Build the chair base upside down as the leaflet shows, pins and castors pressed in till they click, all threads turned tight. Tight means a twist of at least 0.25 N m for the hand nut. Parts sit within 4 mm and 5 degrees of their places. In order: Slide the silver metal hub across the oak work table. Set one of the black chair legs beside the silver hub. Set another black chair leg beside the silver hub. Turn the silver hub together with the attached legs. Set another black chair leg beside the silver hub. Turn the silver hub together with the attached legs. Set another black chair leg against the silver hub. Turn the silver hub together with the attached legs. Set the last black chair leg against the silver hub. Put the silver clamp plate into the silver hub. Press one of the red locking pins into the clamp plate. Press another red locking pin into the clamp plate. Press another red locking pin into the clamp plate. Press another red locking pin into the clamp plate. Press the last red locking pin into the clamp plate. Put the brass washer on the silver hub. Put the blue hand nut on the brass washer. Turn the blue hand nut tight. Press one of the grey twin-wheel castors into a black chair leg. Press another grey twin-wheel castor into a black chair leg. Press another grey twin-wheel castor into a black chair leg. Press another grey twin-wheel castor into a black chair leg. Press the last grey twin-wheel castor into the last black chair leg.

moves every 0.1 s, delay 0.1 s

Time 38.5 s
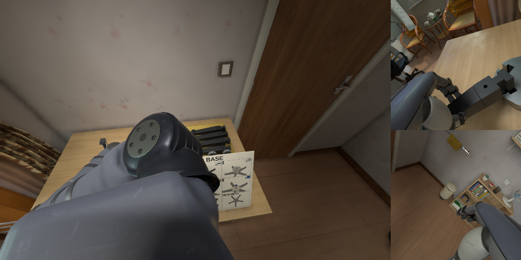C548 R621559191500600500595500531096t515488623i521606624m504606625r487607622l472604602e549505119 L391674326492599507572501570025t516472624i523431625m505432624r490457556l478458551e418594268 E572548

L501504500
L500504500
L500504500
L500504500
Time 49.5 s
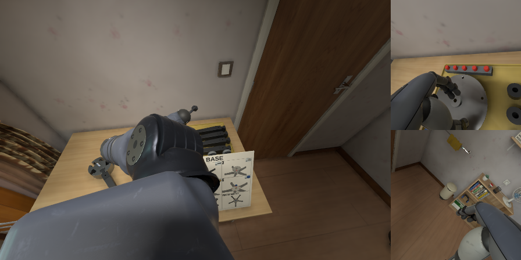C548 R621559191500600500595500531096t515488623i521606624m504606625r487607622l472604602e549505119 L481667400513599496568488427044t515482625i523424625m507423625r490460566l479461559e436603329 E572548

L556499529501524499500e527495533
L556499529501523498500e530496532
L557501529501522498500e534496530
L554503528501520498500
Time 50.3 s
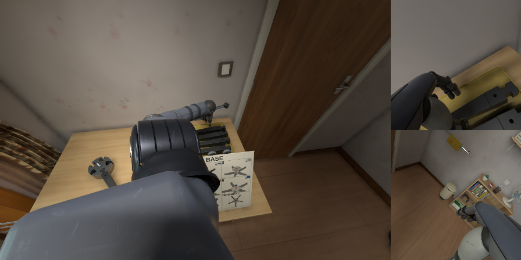C548 R621559191500600500595500531096t515488623i521606624m504606625r487607622l472604602e549505118 L523670422511599491517489402044t515482625i523424625m507423625r490460566l479461559e462601349 E572548

L505508501
hold
hold
hold
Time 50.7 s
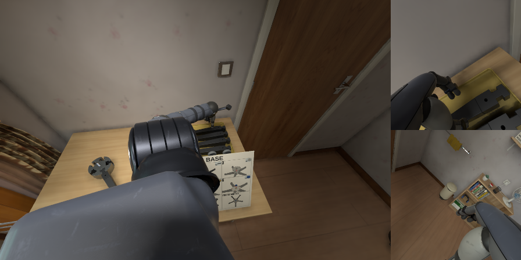C548 R621559191500600500595500531096t515488623i521606624m504606625r487607622l472604602e549505119 L527673423511599491513489401044t515482625i523424625m507423625r490460566l479461559e467603350 E572548

L499515499i500501500m500501500
L499527499
L500529499
L500521500501500499500
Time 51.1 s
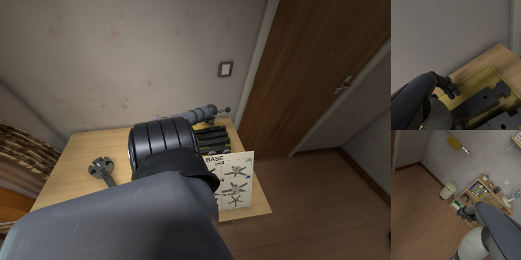C548 R621559191500600500595500531096t515488623i521606624m504606625r487607622l472604602e549505119 L526679423511599491514489402043t515482625i523425625m507424625r490460566l479461559e469605348 E572548

L500512500
hold
hold
hold
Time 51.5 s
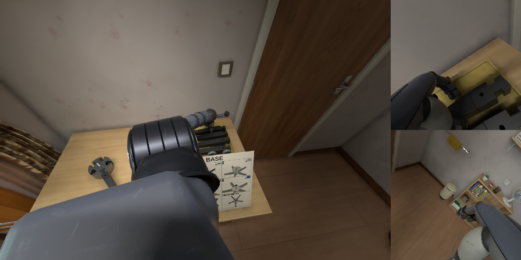C548 R621559191500600500595500531096t515488623i521606624m504606625r487607622l472604602e549505119 L526685423512599491513490401043t515482625i523425625m507424625r490460566l479461559e471608347 E572548

L500500499t500495499i500503500m500504500
L500500498t500488499i500511500m500512500
L500500497t501490498i500504499m499504499r500500499
L500500497t502478494i499508498m499508497r500500497l500499498
Lt504466487i498513496m499512494l501500497
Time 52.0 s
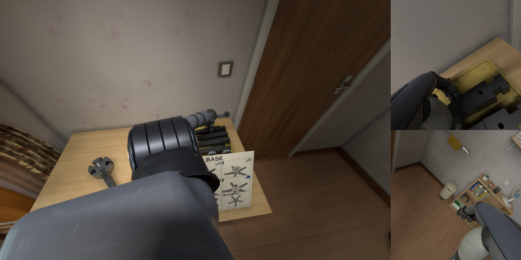C548 R621559191500600500595500531096t515488623i521606624m504606625r487607622l472604602e549505119 L526685422512599491514490401030t515476624i524432625m507432625r490460566l479461559e471608347 E572548

Lt504466486i498518495m499516493r500500497l501500497
Lt504465485i498521493m499519492r500500497l501499498
Li498522493m499520492r500500497l500500498
Lr500500497l500500498
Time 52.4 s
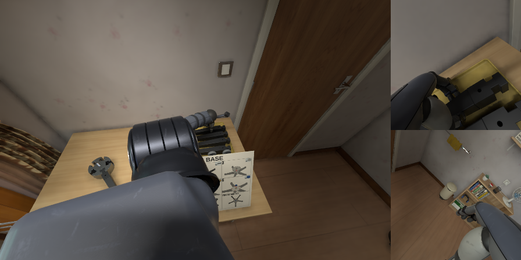C548 R621559191500600500595500531096t515488623i521606624m504606625r487607622l472604602e549505119 L526685422512599491513490401026t515472623i523430625m506431624r490460562l479461556e470608346 E572548

Lr500500497l500500498
hold
Lt504463484i498520494m500518493r500499498l500499498
hold
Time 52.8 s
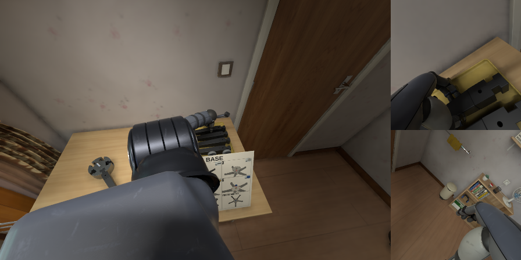C548 R621559191500600500595500531096t515488623i521606624m504606625r487607622l472604602e549505119 L526685422512599491513490401026t515473624i523432625m505432624r491460558l479460553e470608346 E572548

hold
L500486500r499499499l500499499
L498471499
L492456498500499500500e473480509
L482451493500498500500t504464484r500499499l500499499
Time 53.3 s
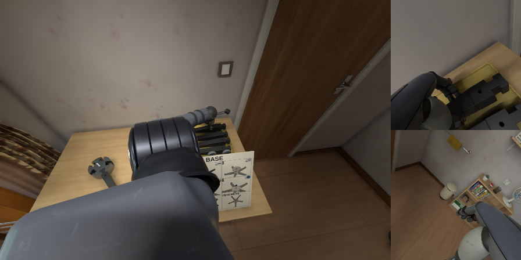C548 R621559191500600500595500531096t515488623i521606624m504606625r487607622l472604602e549505118 L526678421512599491514490401026t515473624i523432625m505432625r490459557l478459552e467606347 E572548

L466459486500496500500
L451474480499494500500
L443487477499493500500
L441494477500493500500
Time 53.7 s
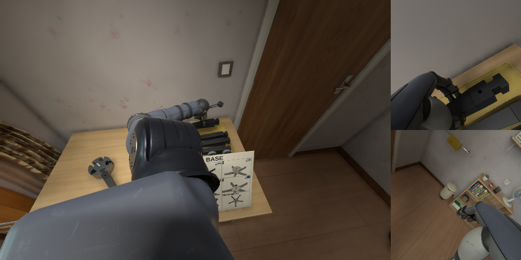C548 R621559191500600500595500531096t515488623i521606624m504606625r487607622l472604602e549505119 L510663416513599492520490403026t515473624i523432625m505432625r490458556l478458551e449597346 E572548

L440498477500493500500
L440499477500492500500e462494463
L441500475499492501500e467497459
L442500474499492501500e476508451
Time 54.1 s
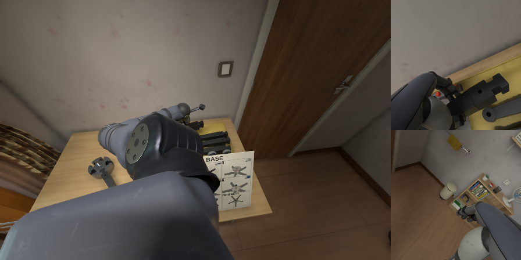C548 R621559191500600500595500531096t515488623i521606624m504606625r487607622l472604602e549505118 L484662406514599494531490406026t515473624i523432625m505432625r490458556l478458551e431595331 E572548

L443500473500491500500e484516443
L443500472500491500500e490518441
L444499471500491501500t503465485i498519493m500517493r500499499e497518442
L445499470500491501500e499513447
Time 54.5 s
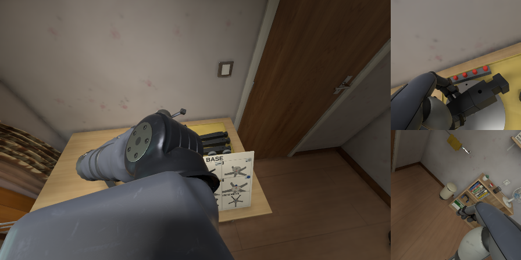C548 R621559191500600500595500531096t515488623i521606624m504606625r487607622l472604602e549505119 L460662394514599495543490410026t515473624i523432625m505432625r490458556l478458551e423601308 E572548

L445500470500491500500e501509450
L444501469500490500500
L445500469500490500500
L445499469499491501500
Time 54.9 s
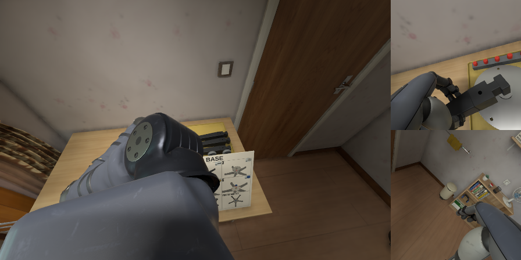C548 R621559191500600500595500531096t515488623i521606624m504606625r487607622l472604602e549505119 L436662381515599498555490417026t513473623i524432625m506432625r490457556l478458551e422604286 E572548

L446499468499491501500
L446499468500490500500e500490468
L446500467500490500500t505464485e494480472
L447500467500491500500e482462480
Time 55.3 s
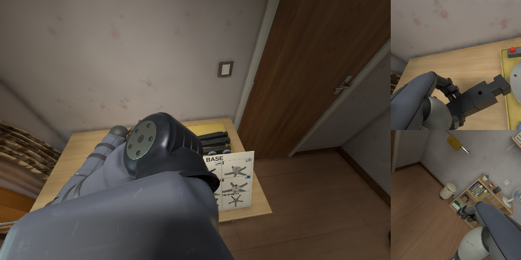C548 R621559191500600500595500531096t515488623i521606624m504606625r487607622l472604602e549505119 L413663368515599499566489426026t513473623i524432625m506432625r490457556l478458551e420599272 E572548

L446499466500491501500e485464480
L446499465500491501500e497481480
L449499464500491500500e505494479
L450499463500492500500e506498482
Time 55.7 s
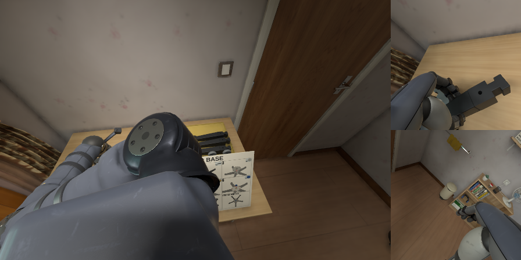C548 R621559191500600500595500531096t515488623i521606624m504606625r487607622l472604602e549505119 L387663352515599502577490437026t513473624i524432625m506432625r490457556l478458551e417587260 E572548

L450499461500492500500e506499484
L450500461500492500500t506465486e504499489
L450502461500493501500e502499494
L451506463499493501500e500499499
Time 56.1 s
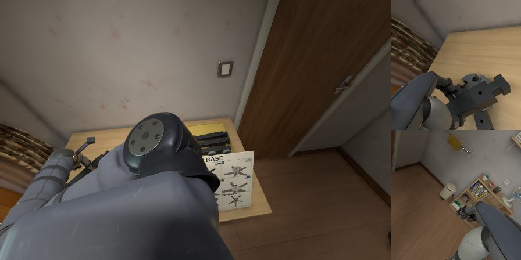C548 R621559191500600500595500531096t515488623i521606624m504606625r487607622l472604602e549505119 L368663337515599503583489445026t514473624i524432625m506432625r490457556l478458551e418586256 E572548

L457512467499494500500
L465519473500495500500
L478523482500496501500e497504512
L489523491e496502513
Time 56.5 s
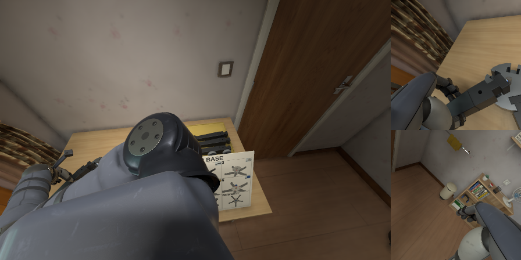C548 R621559191500600500595500531096t515488623i521606624m504606625r487607622l472604602e549505119 L351669324515599504587489452026t514473624i524432625m506432625r490457556l478458551e418587258 E572548

L496514498e497501509
Le499501503
hold
hold
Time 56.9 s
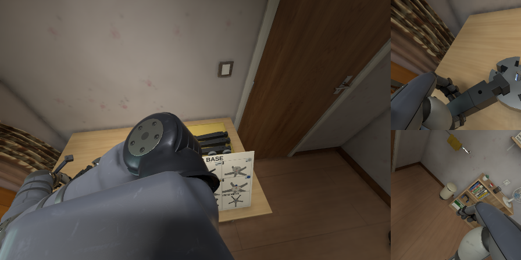C548 R621559191500600500595500531096t515488623i521606624m504606625r487607622l472604602e549505118 L349674323514599504587490452026t514473624i524432625m506432625r490457556l478458551e417588261 E572548

hold
hold
L501501500500499501500
L501502500500497502500e499496498
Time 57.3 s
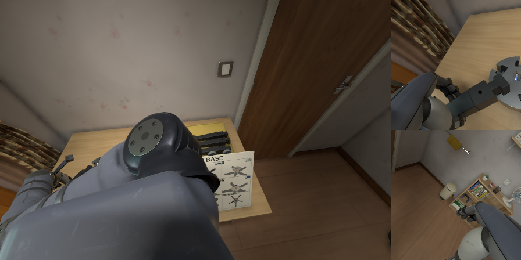C548 R621559191500600500595500531096t515488623i521606624m504606625r487607622l472604602e549505119 L349674323514599504587490453026t514473624i524432625m506432625r490457556l478458551e417588262 E572548

L501503499
L500502500
L501504500
L500504500e498499503
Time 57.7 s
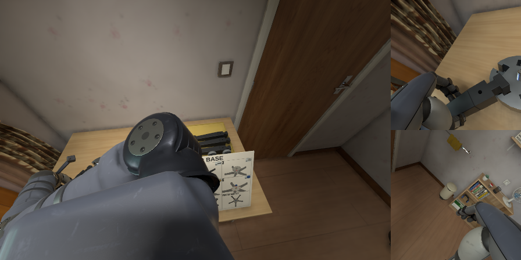C548 R621559191500600500595500531096t515488623i521606624m504606625r487607622l472604602e549505119 L350676323512599504589491455026t514473624i524432625m506432625r490457556l478458551e416587262 E572548

L500504500e498498503
L499502500
L500502500
L500500500
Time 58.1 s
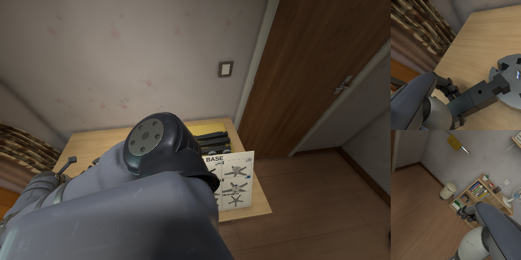C548 R621558191500600500595500531096t515488623i521606624m504606625r487607622l472604602e549505119 L349678323512599504589491455026t514473624i524432625m506432625r490457556l478458551e416587263 E572548

hold
hold
L501502501498500502500
L501505502497500502500e498498505
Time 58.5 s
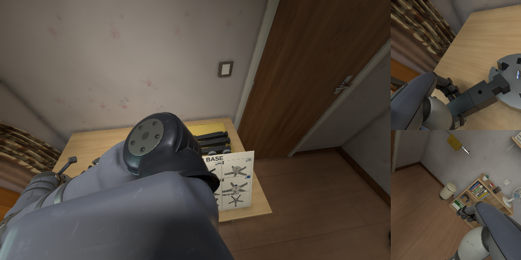C548 R621559191500600500595500531096t515488623i521606624m504606625r487607622l472604602e549505119 L349678323512599504589491455026t514473624i524432625m506432625r490457556l478458551e416587263 E572548

L501508502e497499508
L500509500499500501500e498502507
L500511500e500504507
L500509500
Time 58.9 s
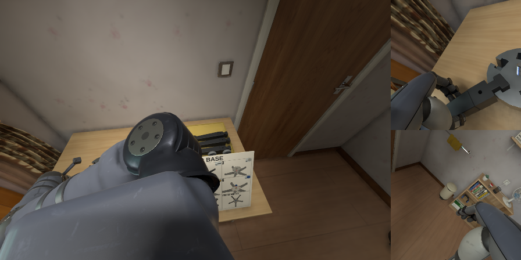C548 R621559191500600500595500531096t515488623i521606624m504606625r487607622l472604602e549505119 L350683323510600501589492455026t514473624i524432625m506432625r490457556l478458551e415588266 E572548

L500507500
L501507500e503508503
L500506499501500499500e504509502
L499505499502500499500e502506502
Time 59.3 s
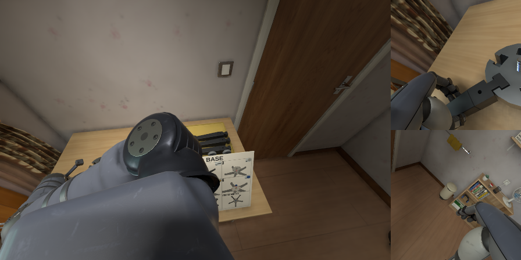C548 R621559191500600500595500531096t515488623i521606624m504606625r487607622l472604602e549505119 L350686323510599502589492455026t514473624i524432625m506432625r490457556l478458551e416591268 E572548

hold
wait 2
L500500499t504473490i498514496m500512495
Lt501490498i499505499m500504499
Lt500501500i500499500m500499500
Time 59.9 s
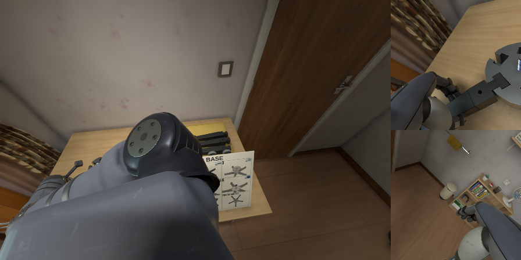C548 R621559191500600500595500531096t515488623i521606624m504606625r487607622l472604602e549505119 L349686323511599503589492455026t514473624i524432625m506432625r490457556l478458551e416591268 E572548

L500500500t500502500i500498500m500498500
Lt500503500i500497500m500497500
Lt500504500i500496500m500496500
Lt500513500i500488500m500489500r500501504l501502503
Lt501519500i500480500m500481500l501503504
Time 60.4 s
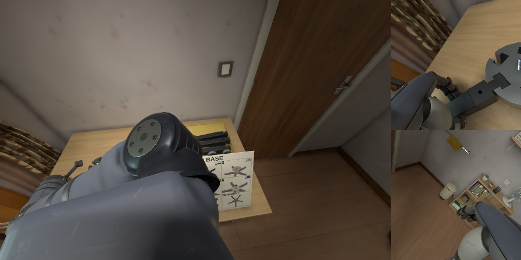C548 R621559191500600500595500531096t515488623i521606624m504606625r487607622l472604602e549505119 L349686323511599503589492455034t514477624i524428625m506428625r490457556l478458551e416591268 E572548

Lt501524500i500475500m500476500r500502507l500501504
Lt501521500i500477499m500476500r500501503l500501502
Lt500516499i500488500m500486500r500500502l500500502
Lt500508499i500495500r500500502
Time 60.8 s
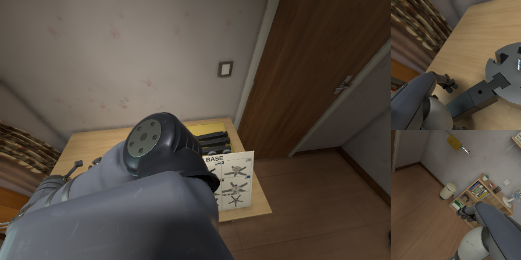C548 R621559191500600500595500531096t515488623i521606624m504606625r487607622l472604602e549505119 L349686323511599503589492455085t515502625i524401625m506402626r490459562l478460555e416591268 E572548

Ll500500502
Lr500500502
L500498500r500500502l500500502
L501486501r500500502e495487493
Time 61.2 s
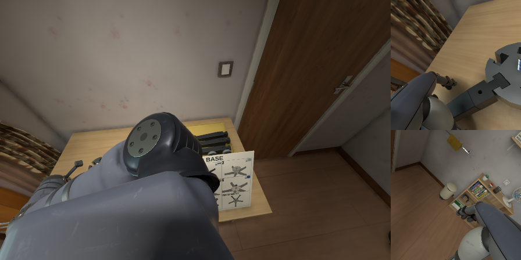C548 R621559191500600500595500531096t515488623i521606624m504606625r487607622l472604602e549505119 L349686323511599503589492455096t515510624i524397625m506397625r490459564l478460557e416591268 E572548

L502473503500497500500e496483485
L505469508499489500500l501500501e500488484
L508472514499482501500e502498491
L508476520499477503500e499500501
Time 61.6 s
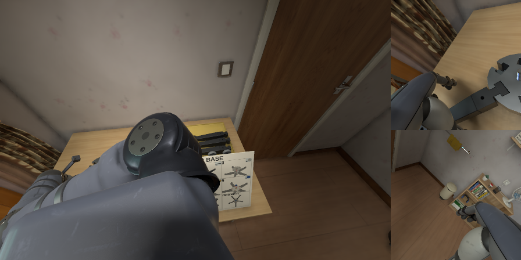C548 R621559191500600500595500531096t515488623i521606624m504606625r487607622l472604602e549505119 L351678325510599503592492461096t515510624i524397625m506397625r490459566l478460559e416587263 E572548

L510482526498473503500l500501501e497502513
L511487530498472503500e501516523
L513491532498471503500e509531531
L514496532497471502500e513537541
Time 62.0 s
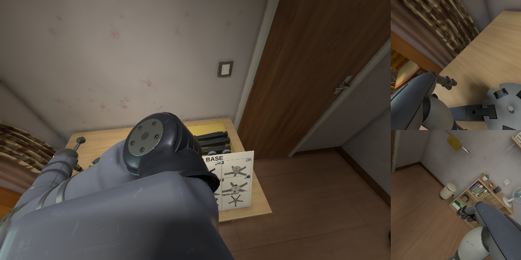C548 R621559191500600500595500531096t515488623i521606624m504606625r487607622l472604602e549505119 L355669336504600504600496503096t515510624i524397625m506397625r490459566l479461560e417593270 E572548

L515499534496472502500e510528551
L514504530497477501500
L510511522498485500500
L506513511498492500500
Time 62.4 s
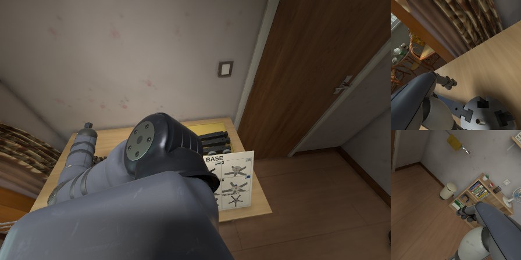C548 R621559191500600500595500531096t515488623i521606624m504606625r487607622l472604602e549505118 L360668349500600501592500539096t515510624i524397625m506397625r490459566l479461560e420602289 E572548

L503508504499497500500
hold
hold
hold
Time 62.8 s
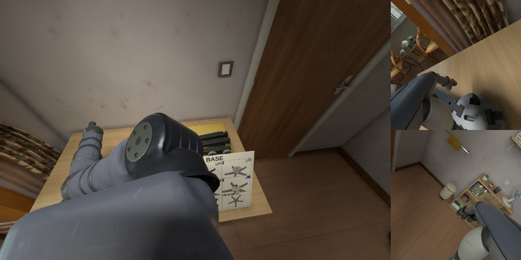C548 R621559191500600500595500531096t515488623i521606624m504606625r487607622l472604602e549505119 L361671351500600500590500543096t515510624i524397625m506397625r490459566l479461560e421602292 E572548

hold
hold
L500501501
hold
